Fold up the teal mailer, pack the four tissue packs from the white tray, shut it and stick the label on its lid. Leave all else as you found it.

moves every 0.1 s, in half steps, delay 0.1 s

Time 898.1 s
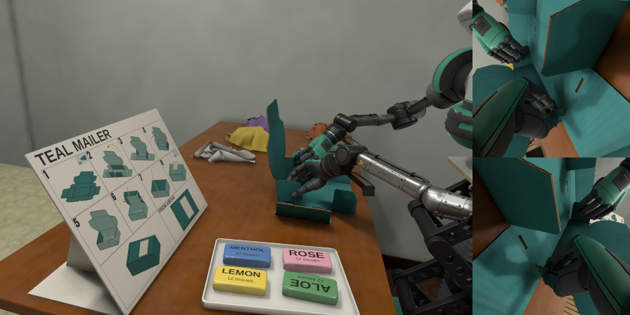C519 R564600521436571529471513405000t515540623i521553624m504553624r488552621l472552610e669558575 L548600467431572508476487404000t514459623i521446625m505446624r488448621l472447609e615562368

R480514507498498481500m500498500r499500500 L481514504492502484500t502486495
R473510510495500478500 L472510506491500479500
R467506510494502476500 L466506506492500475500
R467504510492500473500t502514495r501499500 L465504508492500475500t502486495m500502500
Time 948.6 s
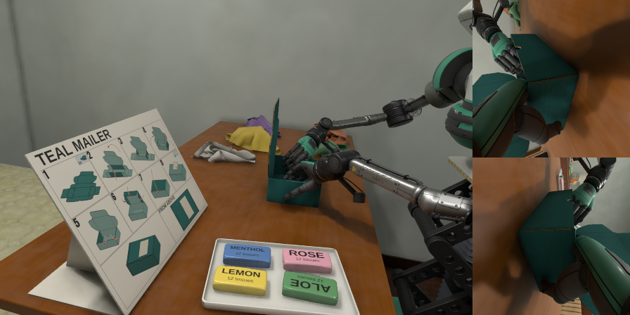C519 R553601523429570492495483402022t515527624i521563625m504564625r487566622l473568610e664556575 L544600469429568518469492405020t515471624i521436625m504436626r487435621l473433609e614560368

Ri500501500
hold
R501524496i500501500
R501526496
R501528496506502508500
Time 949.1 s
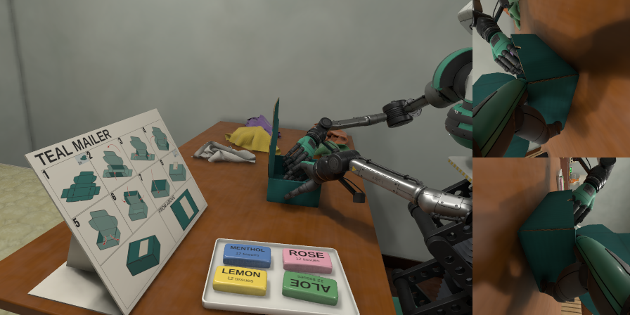C519 R553601523429570492495483402023t515527624i521565625m504565625r487566622l472568610e664556575 L544600469429568518469492405020t515471624i521436625m504436626r487435621l473433609e614560368

R500528498509504506500
R500528498511506505500
R501528496511506505500
hold
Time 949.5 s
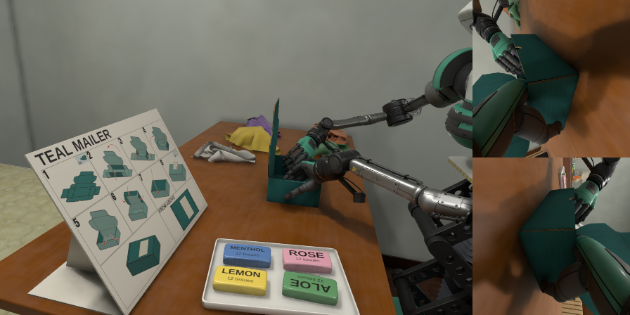C519 R553602524429571496493486401023t515527624i521566625m504565625r487566622l472568610e664555576 L544600469429568518469492405020t515471624i521436625m504436626r487435621l473433609e614560368

hold
hold
R499494504509504504500t500498500i500502500m500503500r500502500l500502500 L491492504512498495500t500503500i500497500m500497500r500497500l500497500
R498462508516506500500i500503500m500504500r500503500l500503500 L486478505519494488500
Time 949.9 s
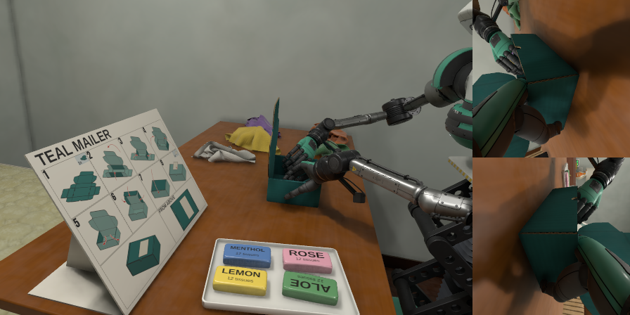C519 R553602523430571498491489401023t515527624i521566625m504565625r487566622l472568610e663554576 L544600469429568517469492405020t515471624i521436625m504436626r487435621l473433609e614561368

R496426507518508486500t500497500i500503500r500503500l500503500 L485450501503488480500t500504500i500496500m500496500r500496500l500496500
R502410511516508469500i500502500m500502500r500502500l500502500 L491426496482486473500
R511410521501504455500t500497500i500503500m500503500r500503500l500503500 L498416481484492457500t500504500i500496500m500496500r500497500l500496500
R520418529483502453500t500498500i500502500m500502500r500502500 L504422466495500445500t500502500i500498500l500498500
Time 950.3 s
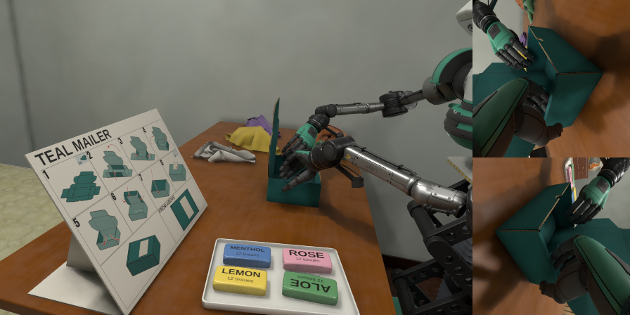C519 R554590525439579510486501401030t515525624i521569625m504569625r487569622l473571610e659546579 L541591469437577514476497403028t515475624i521432625m504432626r487430621l473429609e610558370

R530424546476516472500 L505442446501502453500t500505500i500495500m500495500r500496500l500496500
R538432563479534493500t500501500i500499500m500499500r500499500l500499500 L503464427502498467500t500503500i500498500m500498500r500498500l500498500
R533444566481546504500t500501500e577460537 L502488406500494482500t500506500i500495500m500495500r500495500l500495500
R517454556477548503500 L501502395498492489500t500502500i500498500m500498499r500498500l500498500
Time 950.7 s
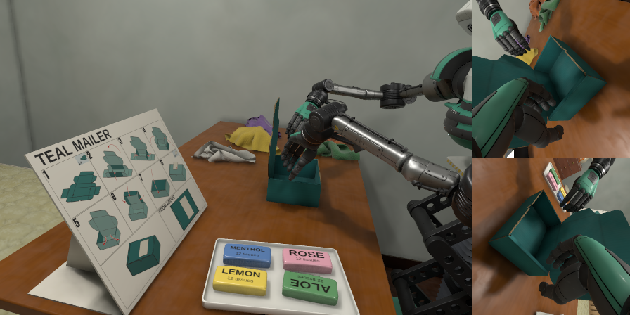C519 R560575535458590505473493404033t515523624i521571625m504571625r487571622l473574610e662539583 L543579458464593512476504403037t515479624i521427625m504427626r487427621l473425609e606551368

R499470537466544496500 L497510392496492491500t500506500i500494500m500494499r500494500l500494500
R487482521458538488500 L494512391496492491500t500502500i500498500m500498500r500498500l500498500
R480490516452536484500 L494512391496492491500t500506500i500494500m500494500r500494500l500494500e537454449
R479490511452536484500 L497510394496492493500t500502500i500498500m500498500r500498500l500498500
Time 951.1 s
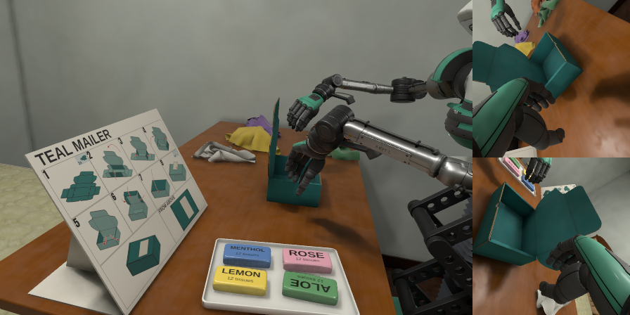C519 R561568543461592497444474421031t515524624i521570625m504570625r487570622l473572610e671535587 L543580436470595509482504402047t515484624i521422625m504422625r487422621l473420609e614544356

R479490511452536484500 L497510394496492493500t500507500i500493500m500494500r500493500l500494500
R479488511452536484500 L497516394496492493500t500502500i500498500m500498500r500498500l500499500
R479490509450536484500 L494524398496492493500t501505500i500496500m500496500r500496500l500496500
R477492509452536484500 L492530405496494493500
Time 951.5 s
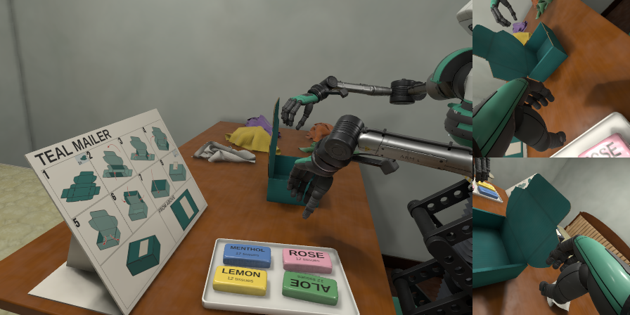C519 R557565544468591474423459452031t515524624i521570625m504570625r487570622l473572610e671536586 L543583413475597505488502401057t514489624i521417625m503417625r487416621l473414609e621534347

R477492509452536484500 L492530422496494493500
R479492509452536484500 L495526443t500501500
R479494509452536484500e504496501 L499516469
R479494509452536484500e501492502 L500506490498498500500
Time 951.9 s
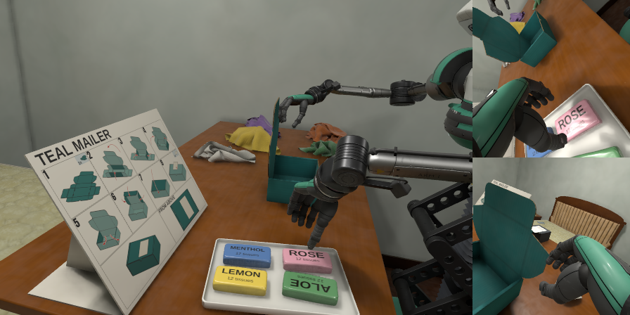C519 R552563545469581451410459489031t515524624i521570625m504570625r487570622l473572610e671537586 L542589397479598502492500400062t515492624i521415625m503415625r487415621l473412609e624531345

R479492509450536486500e501492502 L500500500
R482492508450536486500
R482492508452536484500
R480492505452536484500
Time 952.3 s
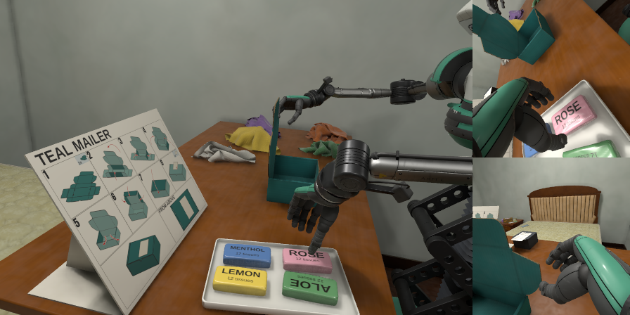C519 R547561546462564434408472526031t515524624i521570625m504570625r487570622l473572610e671536586 L541590395479598501493500400062t515492624i521415625m503415625r487415621l473412609e624531345

R480492505450536484500
R482492506454534485500
R489494503469522490500
hold
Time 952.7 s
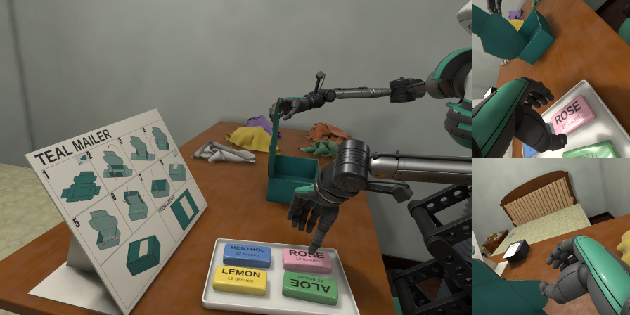C519 R543559547450545426416496554031t515524624i521570625m504570625r487570622l473572610e670535586 L542590395479598501493500400062t515492624i521415625m503415625r487415621l473412609e624531345

hold
hold
L500526502500502500500
L497550503500504500500t500498500i500501500l500501500
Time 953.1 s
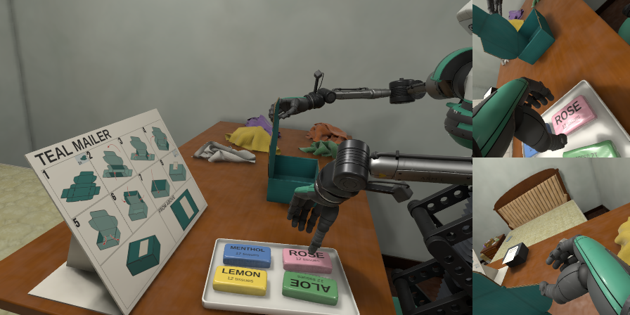C519 R542558547448542426418500557031t515524624i521570625m504570625r487570622l473572610e670536586 L542590395479598501493500400062t515492624i521415625m503415625r487415621l473412609e624531345

L500556502t500499500m501501500l499499499
L500546500t500497500i500503500m501503500r500503500l500501500
L500534500t500496500i500502500m500501500l500503500
L502522500t500496500i500502500
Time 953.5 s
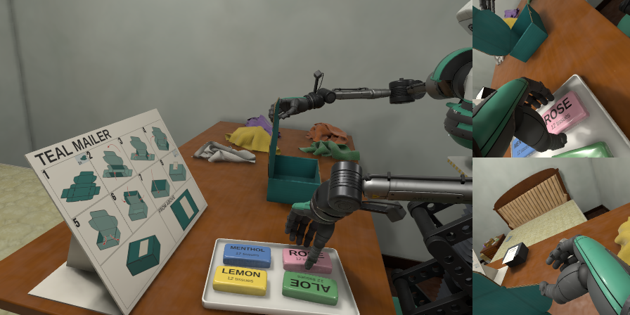C519 R542558547448542426418500557031t515524624i521570625m504570625r487570622l473572610e670536586 L541600396479598502491500400060t515491624i521416625m504416625r487415621l472412609e624537347

L500508500t500498500m500501500
Lt499500500
Lt500501500
Lt500498500i500503500m500502500r500503500l500502500
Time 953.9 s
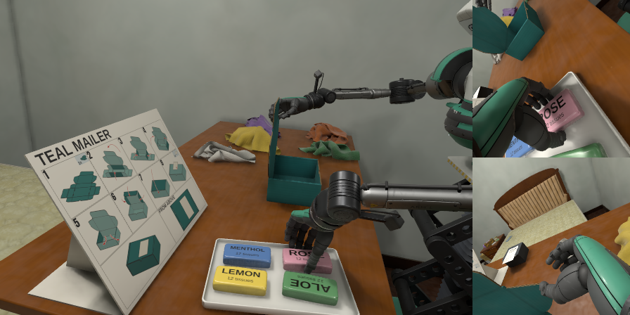C519 R542558547448542426418500557031t515524624i521570625m504570625r487570622l473572610e670536586 L541603396479598501491500400055t515488624i521418625m504418625r487417621l473416609e623538348

Lt500495500i500505500m500505500r500505500l500504500
Li500505500r500505500l500504500
Lt500496500i500505500m500505500r500505500l500504500
Lt500496500i500504500m500505500r500504500l500504500
Lt500496500l500504500
